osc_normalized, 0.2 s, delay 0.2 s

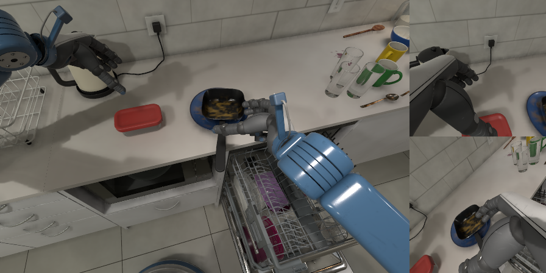R 663 59 1096, 8 82 -56, 95 -23 -20, 118, tips 22 -3 177, 34 136 178, 9 136 178, -14 57 94, -31 55 84. L 616 444 1126, 39 -37 -85, -64 -77 4, 126, tips 21 7 177, 30 -140 178, 6 -140 178, -18 -141 173, -40 -141 149. Camera 310 -47 1533, 49 28 -83, 50 -87 0

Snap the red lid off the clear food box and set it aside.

[-0.102, 0.259, -0.090, -0.003, -0.052, 0.156, -0.73, 0.000, 0.000, 0.000, 0.000, 0.000, 0.000, 0.000, 0.000, 0.000, 0.000, 0.000, 0.000, 0.000, 0.000, 0.000, -0.031, -0.056, -0.132, 0.104, 0.080, -0.045, -0.85, 0.000, 0.000, 0.000, 0.000, 0.000, 0.000, 0.000, 0.000, 0.000, 0.000, 0.000, 0.000, 0.000, 0.000, 0.000]
